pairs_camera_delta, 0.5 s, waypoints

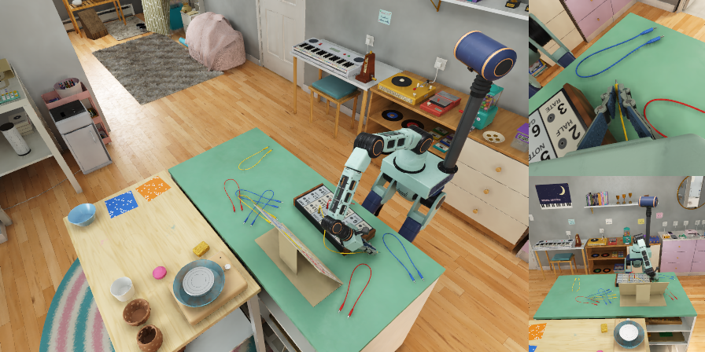R 476 328 1512, 73 47 50, 6 68 -73, 8. Base. Camera 1342, -6 -73 -68

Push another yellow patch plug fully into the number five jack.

position x=-6 y=-84 z=-61 rotation rx=+3.5 ry=-5.7 rz=+31.8 grip=-8 | base forward=+0 left=+0 turn_left=+0.0
